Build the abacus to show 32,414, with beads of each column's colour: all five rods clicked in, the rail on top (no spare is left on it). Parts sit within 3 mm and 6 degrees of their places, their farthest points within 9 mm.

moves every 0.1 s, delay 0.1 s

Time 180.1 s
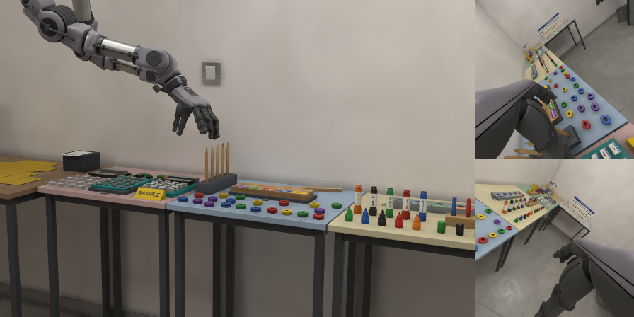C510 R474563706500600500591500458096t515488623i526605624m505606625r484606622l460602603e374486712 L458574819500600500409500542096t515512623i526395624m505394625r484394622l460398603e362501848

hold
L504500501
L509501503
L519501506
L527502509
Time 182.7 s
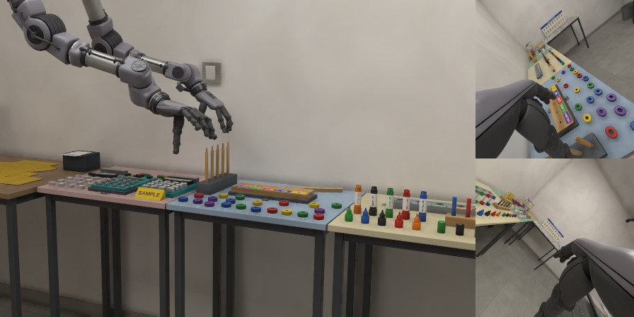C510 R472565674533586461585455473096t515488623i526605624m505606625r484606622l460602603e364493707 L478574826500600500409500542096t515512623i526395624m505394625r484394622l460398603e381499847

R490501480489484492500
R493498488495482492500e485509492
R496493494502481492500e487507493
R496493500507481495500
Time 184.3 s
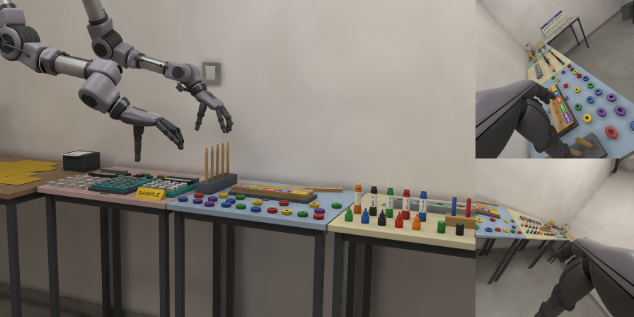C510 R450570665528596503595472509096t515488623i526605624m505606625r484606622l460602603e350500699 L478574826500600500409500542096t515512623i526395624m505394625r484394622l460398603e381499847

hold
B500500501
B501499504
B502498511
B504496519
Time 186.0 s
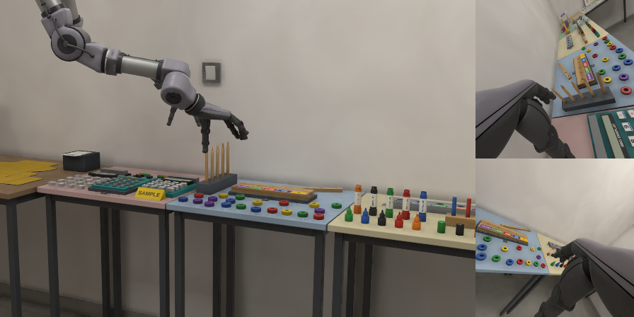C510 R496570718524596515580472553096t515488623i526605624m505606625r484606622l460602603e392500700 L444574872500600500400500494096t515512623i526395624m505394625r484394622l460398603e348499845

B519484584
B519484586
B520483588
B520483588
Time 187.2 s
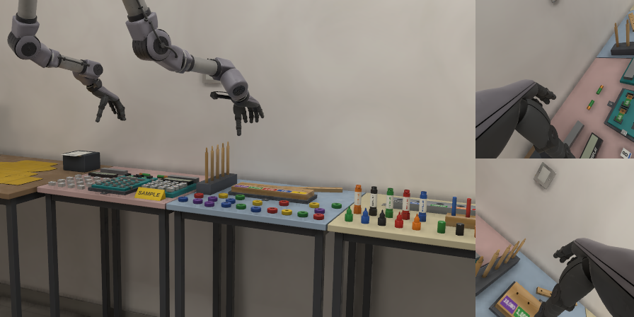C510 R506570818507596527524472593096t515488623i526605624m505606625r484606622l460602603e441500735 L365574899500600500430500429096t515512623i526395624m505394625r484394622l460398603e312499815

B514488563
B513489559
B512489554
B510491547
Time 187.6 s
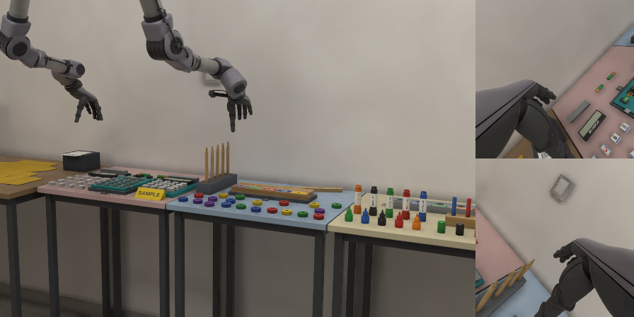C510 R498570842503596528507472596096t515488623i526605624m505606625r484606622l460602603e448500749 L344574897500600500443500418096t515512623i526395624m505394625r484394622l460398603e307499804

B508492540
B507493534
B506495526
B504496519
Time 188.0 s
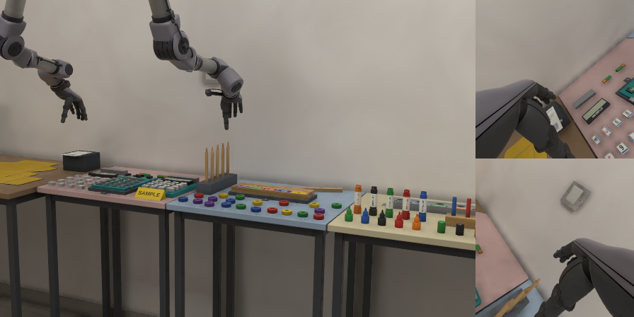C510 R491570854500596528498472596096t515488623i526605624m505606625r484606622l460602603e450500757 L333574893500600500452500412096t515512623i526395624m505394625r484394622l460398603e305499798

B503498513
hold
hold
hold
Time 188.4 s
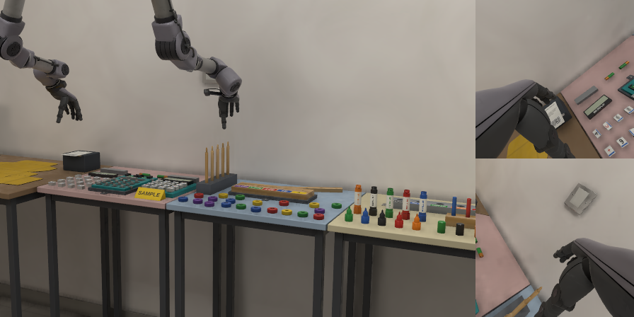C510 R489570857499596528495472596096t515488623i526605624m505606625r484606622l460602603e451500759 L330574893500600500454500411096t515512623i526395624m505394625r484394622l460398603e304499796

hold
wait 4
R500499500e498506498 Le497504499
Re497510497 L500499500e495506498
Re497512497 Le494507498
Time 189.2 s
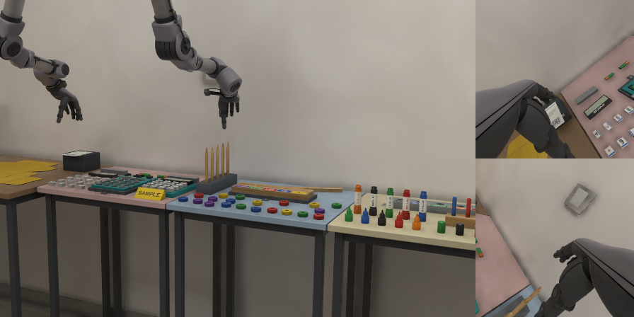C510 R489569857499596528495472596096t515488623i526605624m505606625r484606622l460602603e450502758 L330574893500600500454500411096t515512623i526395624m505394625r484394622l460398603e303501796

Re497511497 Le494507499
Re497513497 Le493509498
Re497515497 Le492510498
Re497517497 Le491511499
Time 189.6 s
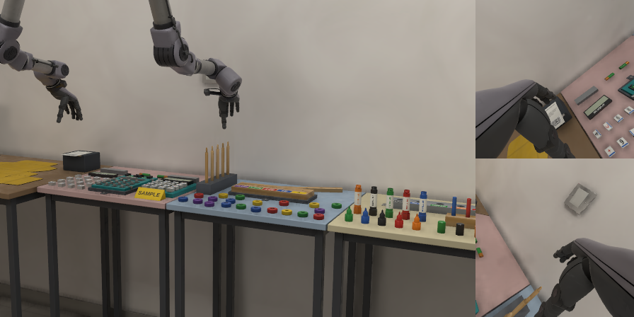C510 R489569857499596528495472596096t515488623i526605624m505606625r484606622l460602603e449507757 L330574893500600500454500411096t515512623i526395624m505394625r484394622l460398603e301504795

Re497519497 Le490512499
Re497519497 Le489512499
Re497520497 Le489513500
Re497521498 Le488513500
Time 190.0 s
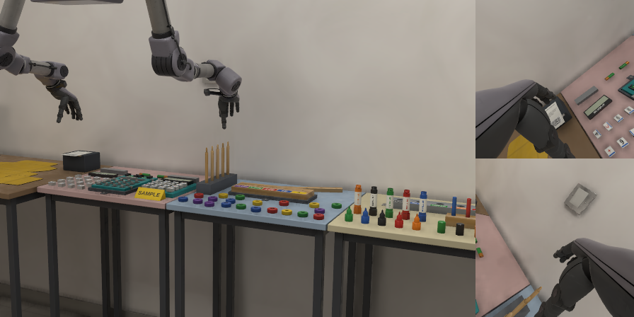C510 R489569857499596528495472596096t515488623i526605624m505606625r484606622l460602603e448513756 L330574893500600500454500411096t515512623i526395624m505394625r484394622l460398603e298508795

Re498522498 Le487513501
Re498523499 Le486513502
Re498522499 Le486513502
Re498522500 Le486512503
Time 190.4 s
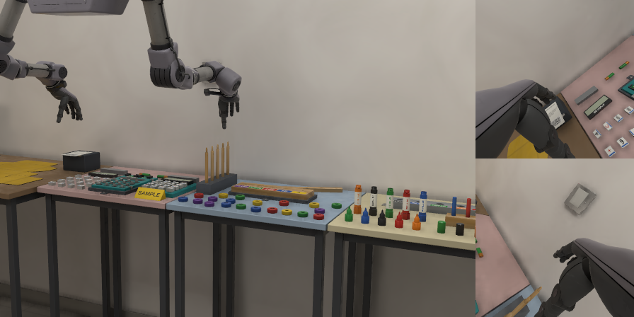C510 R489569857499596528495472596096t515488623i526605624m505606625r484606622l460602603e447525755 L330574893500600500454500411096t515512623i526395624m505394625r484394622l460398603e291515795

Re499521500 Le486511504
Re499521501 Le486510504
Re499521502 Le486510505
Re500521502 Le486509505
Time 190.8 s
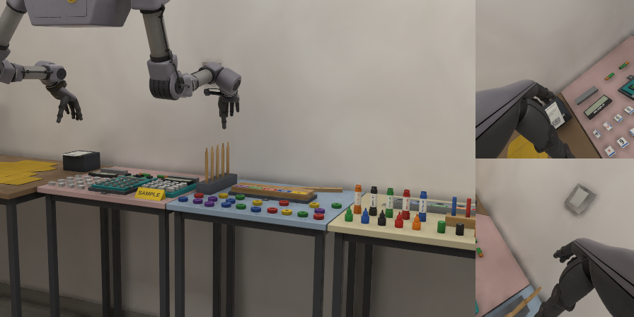C510 R489569857499596528496472596096t515488623i526605624m505606625r484606622l460602603e446534755 L330574893500600500454500411096t515512623i526395624m505394625r484394622l460398603e286520797

Re500520503 Le486508506
Re500520503 Le485507506
Re500520504 Le485506507
Re501520504 Le485504507
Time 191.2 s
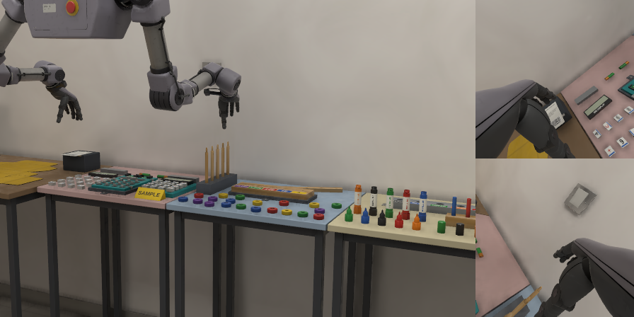C510 R489569857499596528495472596096t515488623i526605624m505606625r484606622l460602603e446542756 L330574893500600500454500411096t515512623i526395624m505394625r484394622l460398603e280523799

Re501519504 Le485503508
Re501519505 Le485501508
Re502519505 Le484499509
Re502519506 Le484497510
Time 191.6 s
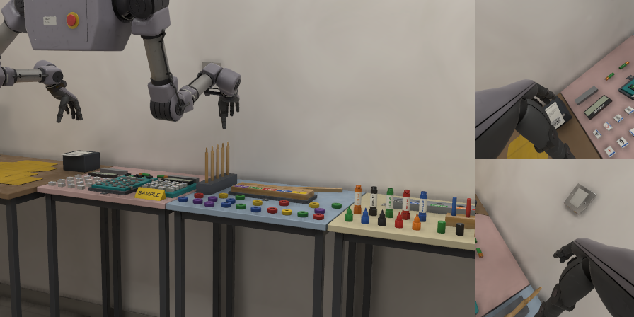C510 R489569857499596529496471596096t515488623i526605624m505606625r484606622l460602603e447550758 L330574893500600500454500411096t515512623i526395624m505394625r484394622l460398603e274524803

Re502519506 Le484494511
R500500500e502518506 Le484490511
Re502516506 Le485488511
Re502513505 Le488486510
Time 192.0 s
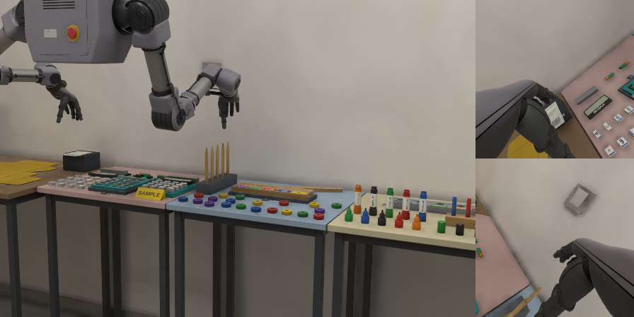C510 R489569857499596529495471596096t515488623i526605624m505606625r484606622l460602603e447558761 L330574893500600500454500411096t515512623i526395624m505394625r484394622l460398603e267520807

Re502510504 Le490485509
Re501508503 L500501500e492484509
R500501500e501507503 Le493483509
Re501506502 Le494481509
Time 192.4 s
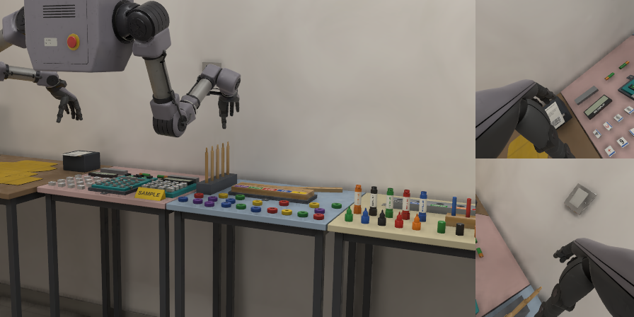C510 R489569857499596528495472596096t515488623i526605624m505606625r484606622l460602603e448562762 L330574893500600500454500411096t515512623i526395624m505394625r484394622l460398603e263513811

Le496481508
R500501500 Le497483507
hold
hold
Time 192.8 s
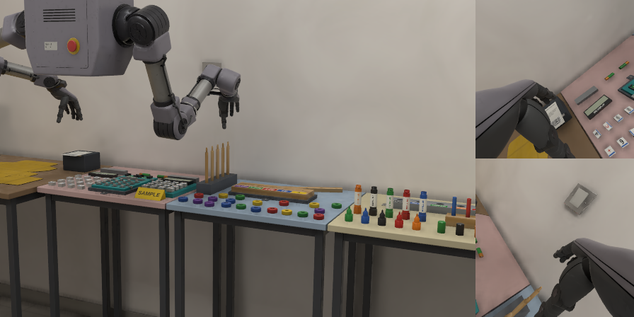C510 R489569857499596528495472596096t515488623i526605624m505606625r484606622l460602603e448563763 L330574893500600500454500411096t515512623i526395624m505394625r484394622l460398603e262507814

hold
hold
Rr500495501
Rr502472499l503485506
Rr505441477l510454501
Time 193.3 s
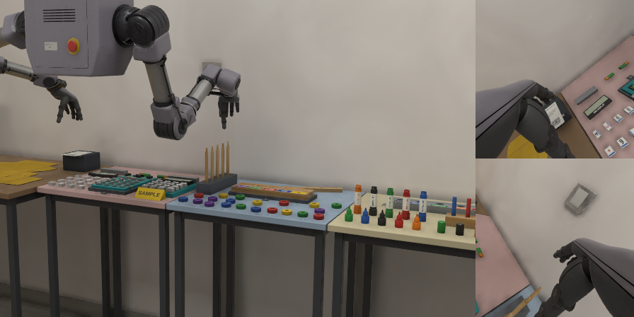C510 R489569857499596528495472596096t515488623i526605624m505606625r484603622l460602603e448563763 L330574893500600500454500411096t515512623i526395624m505394625r484394622l460398603e262507814

Rr504441451l513438477
Rr502466451l509454453
Rr500491467l503481459
Rl500498479
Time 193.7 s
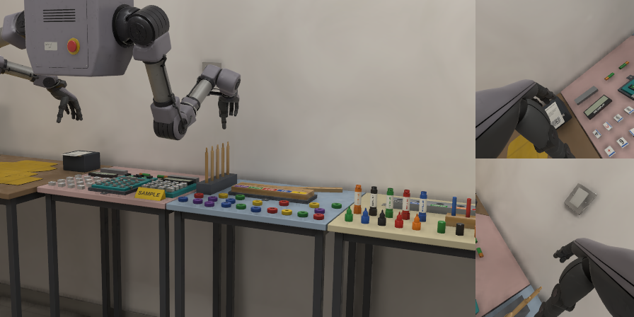C510 R489570857499596528495472596096t515488623i526605624m505606625r489540574l473537573e448563763 L330574893500600500454500411096t515512623i526395624m505394625r484394622l460398603e262507814

Rr500500495l500499494
R501502501500499500500t500503501i500498501m500497500l500500496
R502506504500497500500t500506501i499494501m500494500
R504511508500493500500t500509501i499491501m500491500
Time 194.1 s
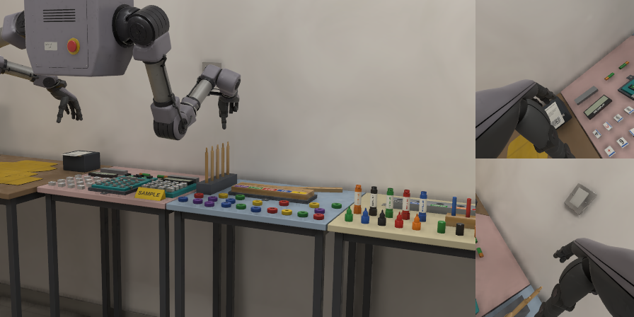C510 R489570858499596528494472596096t515489623i526604625m505605625r489540567l473537561e449563763 L330574893500600500454500411096t515512623i526395624m505394625r484394622l460398603e262507814

R505518513500489500500t500510500i499490500m500490500
R507523517500485500500t500510500i499490500m500489500
R507526518500484500500t500511500i499490500m500489500
R507524517500485500500t500511500i499490500m500489500
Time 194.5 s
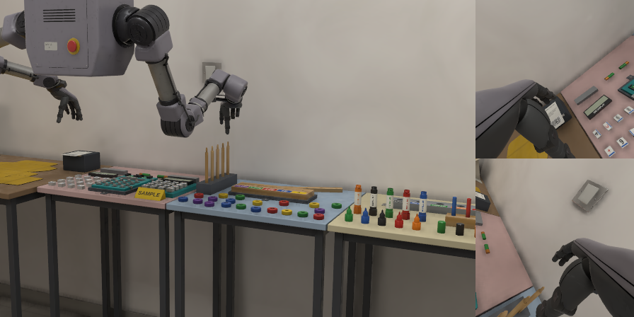C510 R491578863494596527478472593075t515502624i525591626m505592625r489540567l473537560e458559766 L330574893500600500454500411096t515512623i526395624m505394625r484394622l460398603e262507814

R505518512500490500500t500511500i499489500m500489500
R503512508501493500500t500511500i499489500m500489500
R501505503t500511500i499489500m500489500
Rt500510500i499489500m500489500
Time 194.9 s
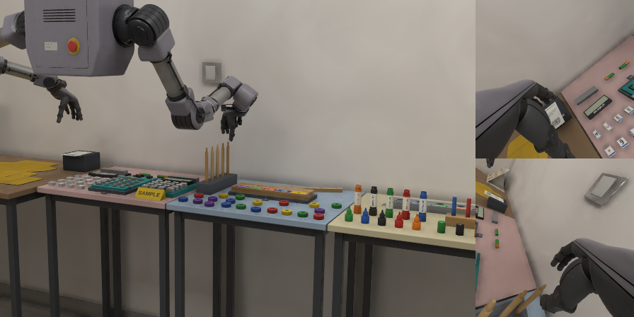C510 R493585868490596527465472589048t515515624i523578626m505578625r489540567l473537560e463555769 L330574893500600500454500411096t515512623i526395624m505394625r484394622l460398603e262507814

Rt500509500i499494500m500490500
Rt500508500i499494500m500495500
Rt500503500m500496500
Ri500498500m500499500
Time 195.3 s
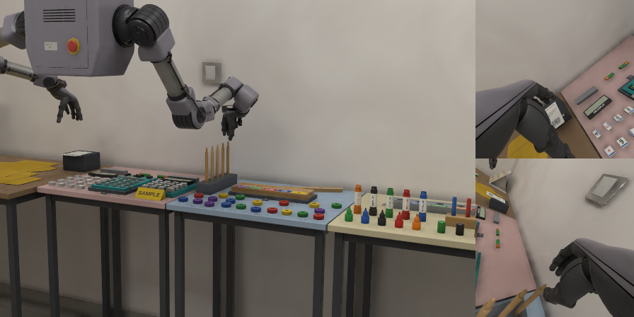C510 R493585868490596527465471589027t515526624i522568626m505568625r489540567l473537560e463556769 L330574893500600500454500411096t515512623i526395624m505394625r484394622l460398603e262507814

Rt500503499i500496499m500496499r500500499l500500499
Rt499500500i500499500m500499500l500501500
R500503501t500499500i500499500
R500510501t500503500i500498500m500499500l500500499
R500519502t500500501i500500499m500500501l500499500
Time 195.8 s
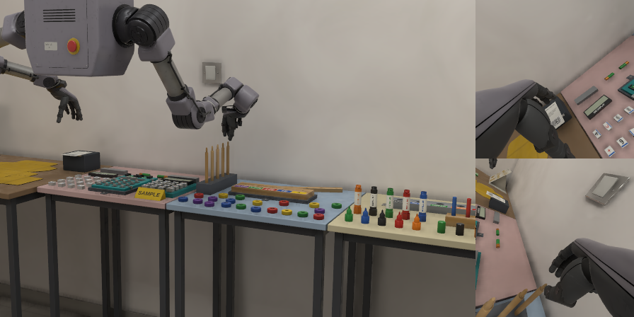C510 R493586868490596527465471589024t515526624i522566626m505565625r489540566l473538560e463556769 L330574893500600500454500411096t515512623i526395624m505394625r484394622l460398603e262507814

R500530501t500501500m500499500
R500539500t500504499i500497500m500497499r500500499l500500499
R500542499t500503500i500499501m500497500r500500501l500501500
R500539500t500504500i500497501m500495500r500500501
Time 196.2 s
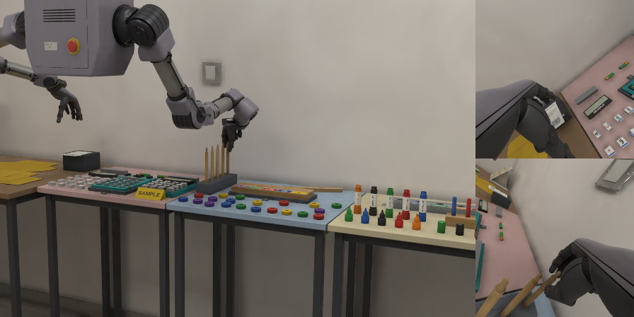C510 R493601868490596527465471589018t515530624i522563625m505563625r489540565l473537558e463555769 L330574893500600500454500411096t515512623i526395624m505394625r484394622l460398603e262507814

R501528500t500503500i500495500m500496500r500500501l500500501
R501517500t500504500i499494500m500495500
R500508500t500504500i499494500m500495500
Rt500504500i499494500m500495500
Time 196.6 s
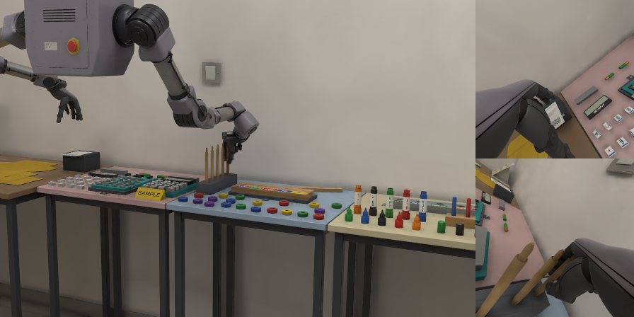C510 R493610868490596527465471589009t515534624i521558626m505557625r489540566l473538559e463554771 L330574893500600500454500411096t515512623i526395624m505394625r484394622l460398603e262507814

Rt500504500i499494500m500495500
Rt500499500i500499499m500495500
R500498499t501505498i500496498m500498498r500500499
R500493499t501510497i500495498m500498498r500500497l500500498
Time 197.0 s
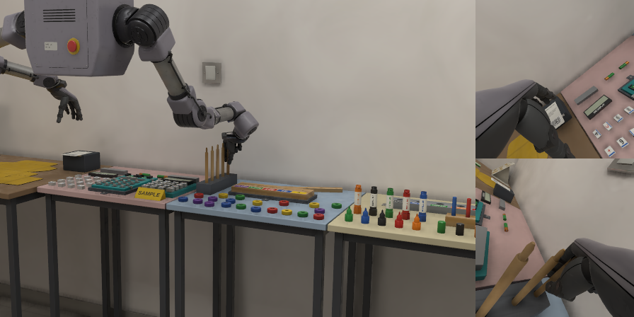C510 R493610868490596527465471589006t515533625i521555626m505553626r489540566l473538560e463555770 L330574893500600500454500411096t515512623i526395624m505394625r484394622l460398603e262507814

R500484500
R500474501r500500497l500500497
R501468499499501500500m500497499r500500497
R503471495499502500500i500494498l500500498
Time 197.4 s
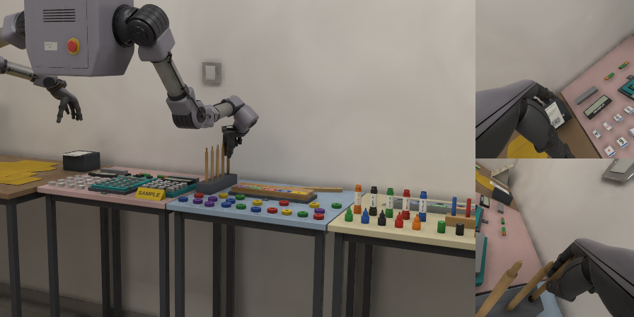C510 R493600868490596526466472590005t515535624i521556626m505554625r489540562l473538557e462556769 L330574893500600500454500411096t515512623i526395624m505394625r484394622l460398603e262507814

R507479487499505500500m500497498r500500497l500500498
R513491476499510500500t501509497r500500497l500500498
R519499466498514500500t502510497m500496498l500500498
R522502460498516500500t502511496i499493497r500501497l500501498
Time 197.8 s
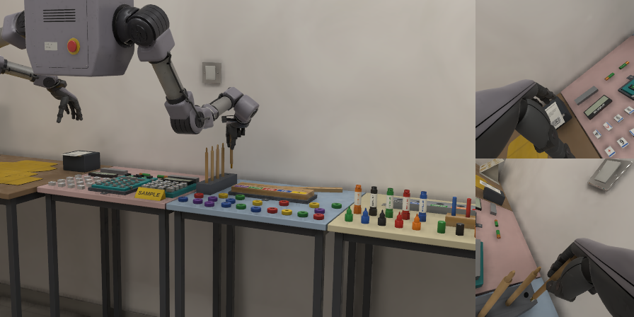C510 R498595859494596526478474594005t515535624i521555626m505554625r489540559l473538554e462561760 L330574893500600500454500411096t515512623i526395624m505394625r484394622l460398603e262507814

R522502459498516500500l500501498
R520505459498514500500l500501498
R518507460499510500500r500501499
R516508462499506500500
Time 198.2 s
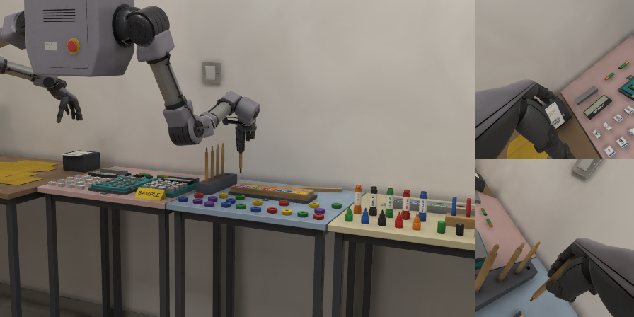C510 R507596842499597524497476597004t515535624i521555625m505554625r488541557l473539552e463567742 L330574893500600500454500411096t515512623i526395624m505394625r484394622l460398603e262507814

R512508468499503500500r500502499l500501499
R508507477
R504505485
R502502493
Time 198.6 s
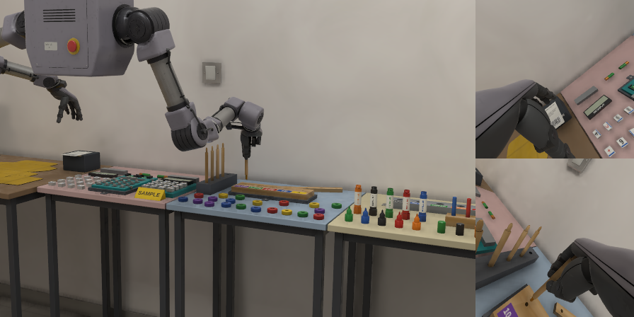C510 R511599831500597523499477597004t515535624i521555625m505554625r488543556l472540551e467567731 L330574893500600500454500411096t515512623i526395624m505394625r484394622l460398603e262507814

hold
hold
hold
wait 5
R500500502497500502500
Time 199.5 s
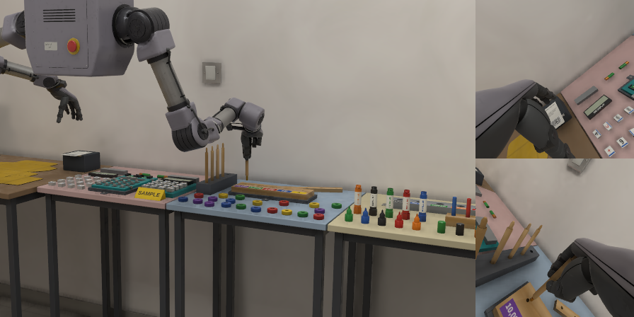C510 R511599831499597523499477597004t515535624i521555625m505554625r488543556l472540551e467567730 L330574893500600500454500411096t515512623i526395624m505394625r484394622l460398603e262507814

R500501504495500505500
R500503504495501505500
R500506502
R499508500499500501500
